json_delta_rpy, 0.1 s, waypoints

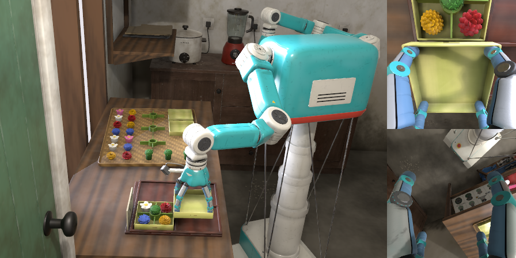R 353 21 281, 0 0 -100, 0 100 0, 126, tips 0 -73 123, 72 0 123, 0 72 123, -72 0 123. L -341 613 76, 2 1 -100, 89 46 2, 121, tips 0 67 123, 67 0 124, 0 -67 124, -67 0 124. Base. Camera -1272 978 792, 84 -32 -43, -33 -94 5

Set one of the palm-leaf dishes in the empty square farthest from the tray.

{"right": {"position": {"x": 0.5, "y": -0.3, "z": -1.2}}, "left": {"position": {"x": -4.1, "y": -2.7, "z": -2.5}, "rotation": {"roll": -0.1, "pitch": 0.2, "yaw": -0.2}, "grip": 1.00, "thumb": {"thumb_x": 0.0, "thumb_y": 7.0, "thumb_z": -2.4}, "index": {"index_x": 9.0, "index_y": 0.0, "index_z": -4.0}, "middle": {"middle_x": 0.0, "middle_y": -9.0, "middle_z": -4.0}, "ring": {"ring_x": -9.0, "ring_y": 0.0, "ring_z": -3.9}}, "base": {"forward": -0.1, "left": 0.0, "turn_left": 0.0}}
